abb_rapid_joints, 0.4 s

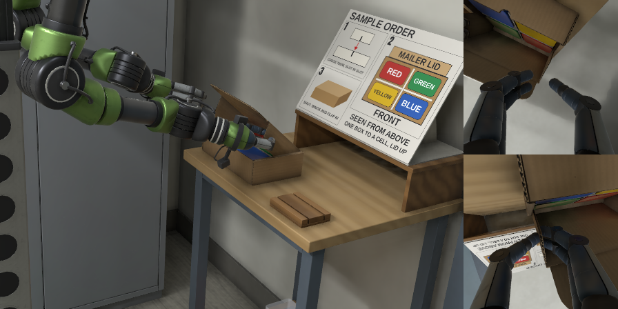R joints -10 -25 98 -85 -37 -1, 491 -212 111, 93 21 -30, -19 98 9, 0, tips 0 -8 144, 12 5 145, -12 7 146. L joints -62 -16 103 -60 -95 8, 416 11 148, 92 -14 -36, 1 94 -34, 26, tips 0 22 146, 12 -20 146, -12 -21 147. Torso joints 735. Base. Camera -434 -1483 706, 50 78 -38, 85 -52 7
T_ROB_R: MoveAbsJ [-9.6,-25.0,97.8,-84.8,-37.2,-0.7], vmax, fine, tool0;
T_ROB_R: g_MoveTo 0.0;
T_ROB_R: Set_thumb [0.0,-8.5,143.8];
T_ROB_R: Set_index [11.5,5.0,144.7];
T_ROB_R: Set_middle [-11.5,6.5,145.5];
T_ROB_L: MoveAbsJ [-62.3,-15.6,102.9,-60.0,-94.6,8.1], vmax, fine, tool0;
T_ROB_L: g_MoveTo 25.7;
T_ROB_L: Set_thumb [0.0,22.1,145.6];
T_ROB_L: Set_index [11.5,-20.3,146.2];
T_ROB_L: Set_middle [-11.5,-21.2,146.8];
Set_torso [734.7];
Set_base [0.0,0.0,0.0];

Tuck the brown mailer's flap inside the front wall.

T_ROB_R: MoveAbsJ [-9.6,-24.9,97.8,-84.8,-37.1,-0.7], vmax, fine, tool0;
T_ROB_R: Set_thumb [0.0,10.3,134.1];
T_ROB_R: Set_index [11.5,-12.9,134.7];
T_ROB_R: Set_middle [-11.5,-7.3,138.6];
T_ROB_L: MoveAbsJ [-58.8,-10.1,115.4,-29.0,-104.0,24.4], vmax, fine, tool0;
T_ROB_L: g_MoveTo 25.6;
T_ROB_L: Set_thumb [0.0,22.2,145.9];
T_ROB_L: Set_index [11.5,-20.4,146.1];
T_ROB_L: Set_middle [-11.5,-21.0,146.9];
